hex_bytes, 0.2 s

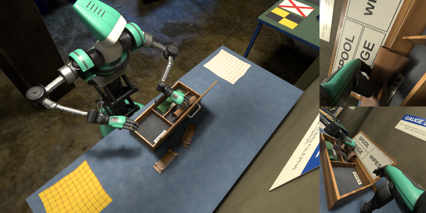R -165 1074 594, 43 90 -1, 90 -43 -1, 96, tips 15 -12 123, 21 106 124, 4 106 125, -12 107 122, -29 104 102. L 201 1165 805, 66 75 -1, -50 45 74, 17, tips 23 -25 125, 22 -59 127, 9 -55 128, -12 -52 121, -27 -53 109. Base. Camera 2069, 2 82 57, 100 -2 0

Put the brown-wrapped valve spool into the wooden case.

80080080080080080000080080080080080080080080080080080080080080080081D814827800800800F84800800800800800800800800800800800800800800800800800800
